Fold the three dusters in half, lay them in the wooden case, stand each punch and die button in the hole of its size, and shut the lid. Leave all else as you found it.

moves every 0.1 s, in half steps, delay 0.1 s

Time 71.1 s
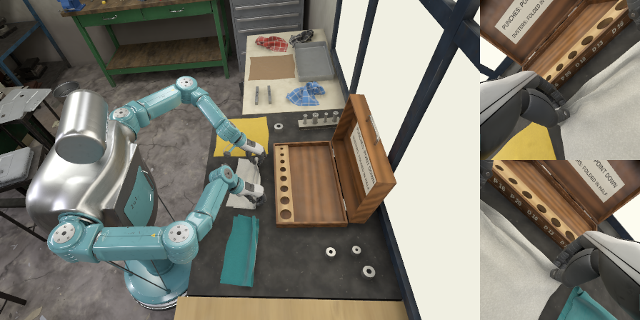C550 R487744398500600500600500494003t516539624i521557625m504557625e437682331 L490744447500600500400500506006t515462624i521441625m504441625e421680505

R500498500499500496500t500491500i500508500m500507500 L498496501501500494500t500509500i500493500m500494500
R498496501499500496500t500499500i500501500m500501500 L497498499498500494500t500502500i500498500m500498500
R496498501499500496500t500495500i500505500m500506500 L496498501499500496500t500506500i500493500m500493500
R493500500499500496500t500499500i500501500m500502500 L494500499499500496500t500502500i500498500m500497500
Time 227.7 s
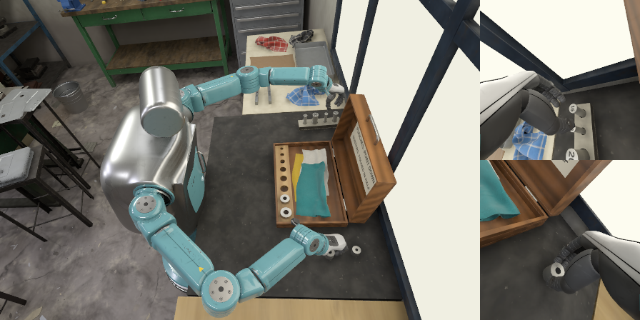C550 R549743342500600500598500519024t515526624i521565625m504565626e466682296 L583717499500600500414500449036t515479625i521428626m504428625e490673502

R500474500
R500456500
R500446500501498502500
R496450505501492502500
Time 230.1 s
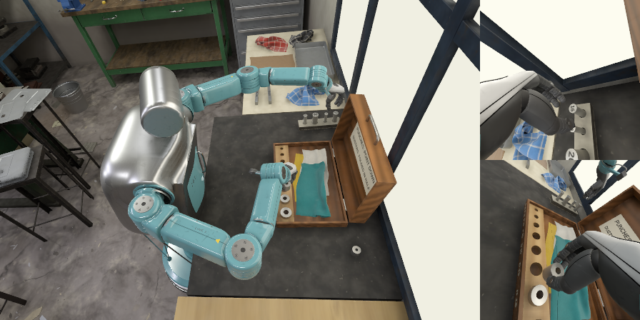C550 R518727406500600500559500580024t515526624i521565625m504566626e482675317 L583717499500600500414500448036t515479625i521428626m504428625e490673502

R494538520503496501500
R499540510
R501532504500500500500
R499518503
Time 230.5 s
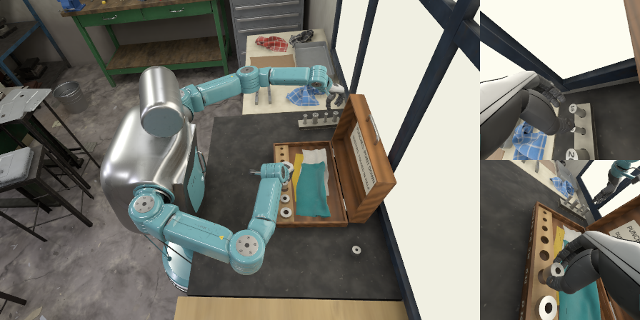C550 R517733411499600501555500583024t515526624i521565625m504566625e483680320 L583717499500600500414500449036t515479625i521428626m504428625e490673502

R498506501
hold
hold
hold
R500500500
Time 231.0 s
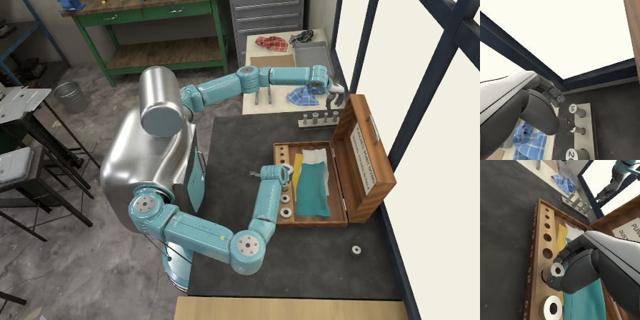C550 R517736411499600500556500583024t515526624i521565625m504566625e483681321 L583717499500600500414500449036t515479625i521428626m504428625e490673502

R502502499
R502504499
R500506500
R500506500
R500504500
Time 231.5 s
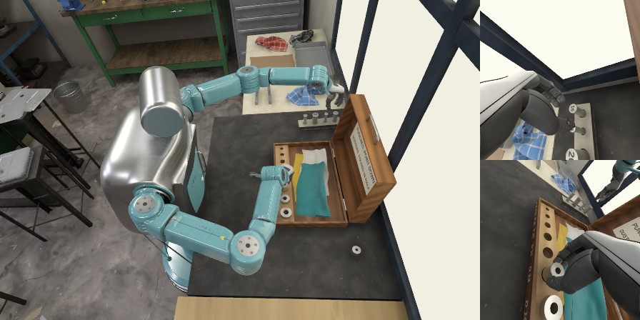C550 R517737411499600500556500583024t515526624i521565625m504566625e483681321 L583717499500600500414500448036t515479625i521428626m504428625e490673502

R500504500
R500506500
R500506500
R500506500
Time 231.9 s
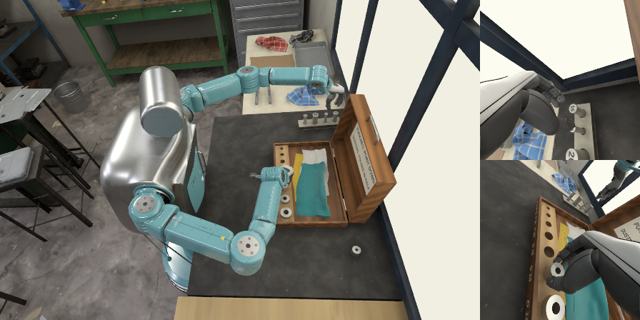C550 R517738411500600500556500583024t515526624i521565625m504566625e483682321 L583717499500600500414500449036t515479625i521428626m504428625e490673502

R500506500
R499506498
R499506498
R500506500
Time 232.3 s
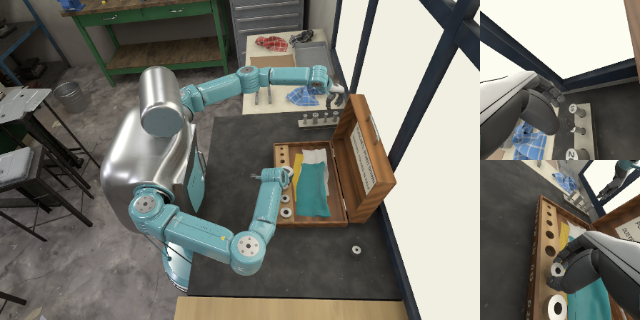C550 R517739411499600500556500583024t515526624i521565625m504566625e483683321 L583717499500600500414500449036t515479625i521428626m504428625e490673502

R500506500
R500504500
R499504498
hold
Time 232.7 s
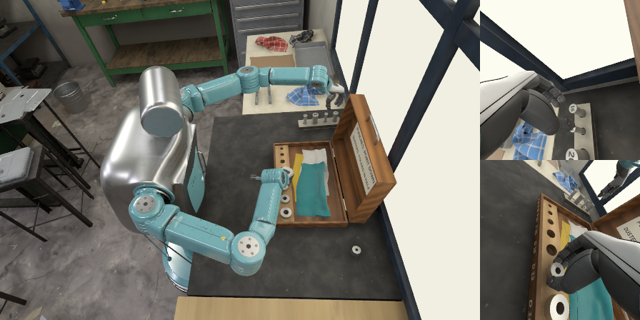C550 R517741411499600500556500583024t515526624i521565625m504566625e483684321 L583717499500600500414500449036t515479625i521428626m504428625e490673502

hold
R501500502t501512497i500491498m500495498
R502498503t500504499i500497499m500498499
R502494503t500499500i500501500m500501500
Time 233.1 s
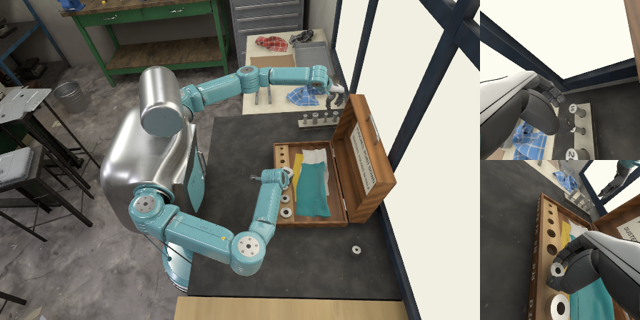C550 R517741411499600500556500583024t515526624i521565626m504566625e483684321 L583717499500600500414500449036t515479625i521428626m504428625e490673502

R501490502t500499500i500502500m500502500
R501480502t500499500i500502500m500502500
R500470500t500501500i499500500m500501500
R501462497t500498500i500503500m500503500
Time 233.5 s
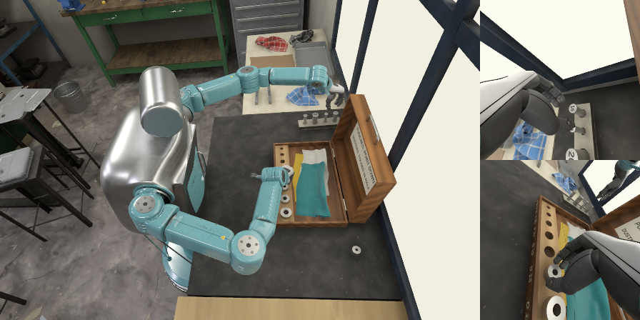C550 R517738411500600500556500583029t515524624i521568626m504568625e483683321 L583717499500600500414500449036t515479625i521428626m504428625e490673502

R503458493500502500500t500492500i500509500m500509500
R508466483500510500500i500510500m500510500
R513476472500518500500t500494500
R518484457500522500500
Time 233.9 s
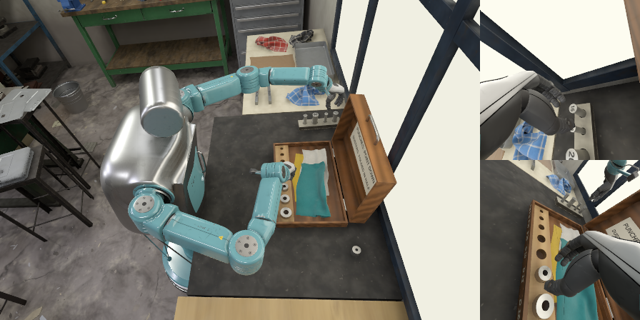C550 R518730409500600500559500580044t515517624i521576626m504577625e483678320 L583717499500600500414500449036t515479625i521428626m504428625e490673502

R523486444500524500500
R529488431500522500500
R534490420500522500500
R538492416498522501500
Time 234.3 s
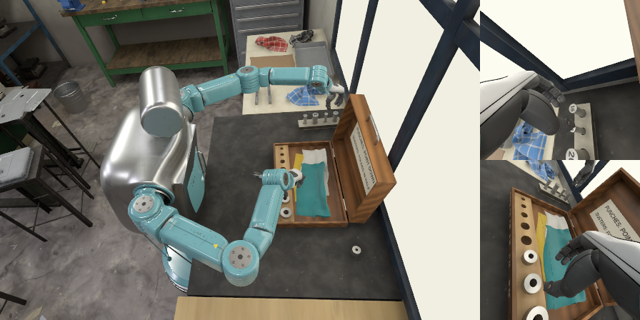C550 R524728396500600501572500570047t515516624i521578626m504578625e480677312 L583717499500600500414500449036t515479625i521428626m504428625e490673502

R540494414497522499500
R541494416499522498500
R541496421500524500500e476490468
R543498427500524500500
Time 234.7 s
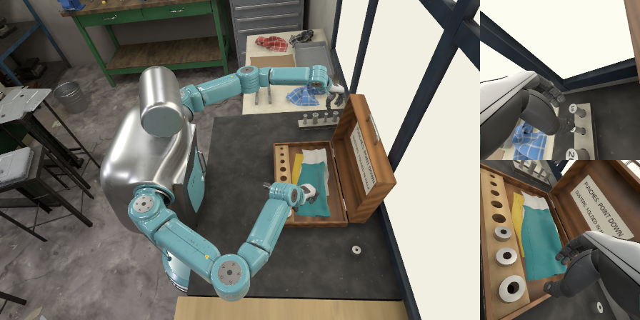C550 R532726378500600500582500557047t515516624i521578626m504578625e474675303 L583717499500600500414500449036t515479625i521428626m504428625e490673502

R544500436500524500500
R544500440499524498500
R547502443499524498500
R551502446500526500500
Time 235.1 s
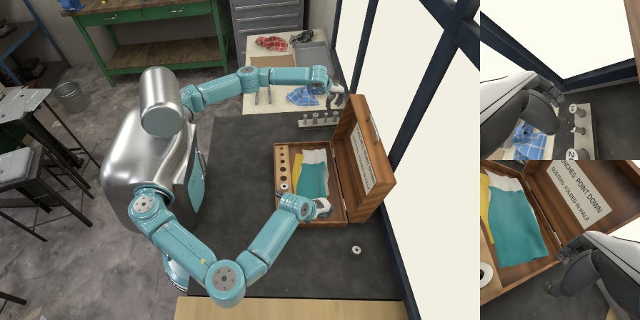C550 R541726365500600500591500541047t515516624i521578626m504578625e471674300 L583717499500600500414500449036t515479625i521428626m504428625e490673502

R553504446500526500500
R554506448498526501500
R555508450498526501500
R554510455499526498500
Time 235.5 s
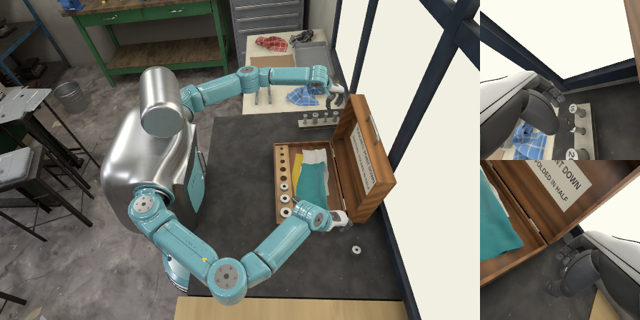C550 R553727353499600500597501523047t515516624i521578626m504578625e472675301 L583717499500600500414500448036t515479625i521428626m504428625e490673502

R556510461499526498500
R553512468499526498500
R550516474499524498500
R543524482499516498500
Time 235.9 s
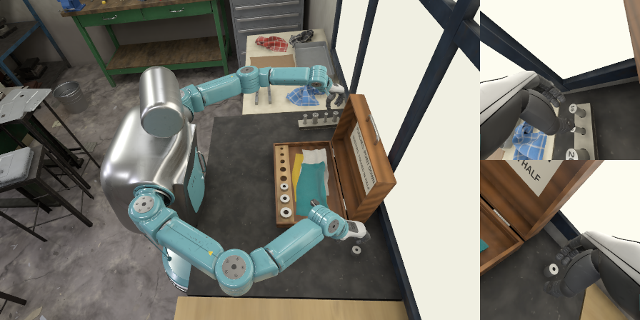C550 R564729345500600500600500505047t515516624i521578626m504578625e476676307 L583717499500600500414500448036t515479625i521428626m504428625e490673502

R536530489500508500500
R526532493
R517528496
R509516499
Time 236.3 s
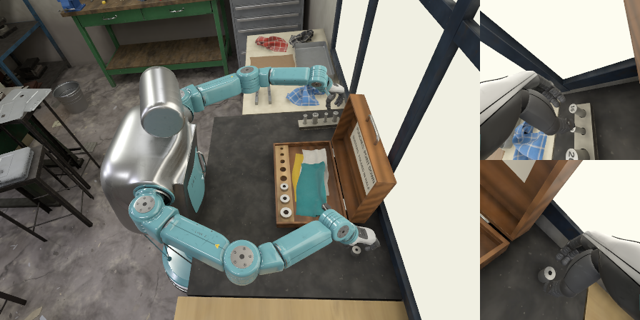C550 R571736343499600500600501499047t515516624i521578626m504578625e480679314 L583717499500600500414500448036t515479625i521428626m504428625e490673502

hold
hold
hold
R499508498t500501500i500499500m500499500
R499516498
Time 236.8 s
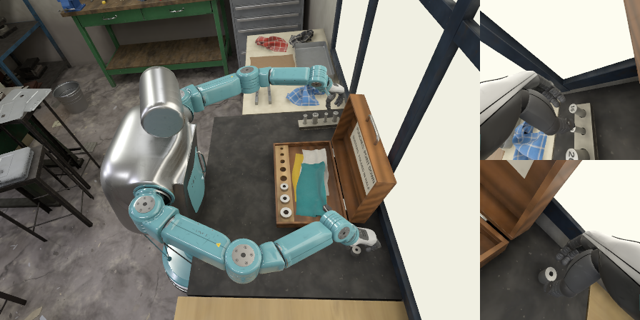C550 R572737343500600500600500499047t515516624i521578626m504578625e481680315 L583717499500600500414500449036t515479625i521428626m504428625e490673502

R499520498
R500518500501502497500
R500518500
R500518500
